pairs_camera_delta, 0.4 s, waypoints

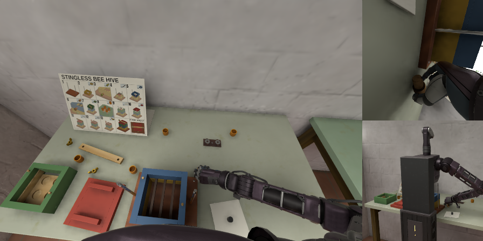R 88 217 619, -23 -23 95, -96 23 -18, 21, tips 12 16 104, 14 62 105, 6 38 53, -9 36 47, -18 35 43. Base. Camera 643, 0 -60 -80

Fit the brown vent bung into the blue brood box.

position x=-1 y=+0 z=-1 rotation rx=-5.5 ry=+1.5 rz=-1.2 grip=+1 thumb thumb_x=+0 thumb_y=+0 thumb_z=+0 index index_x=-1 index_y=+0 index_z=+0 middle middle_x=+0 middle_y=-1 middle_z=+8 ring ring_x=+0 ring_y=-2 ring_z=+8 little little_x=+1 little_y=-2 little_z=+6 | base forward=+0 left=+0 turn_left=+0.0
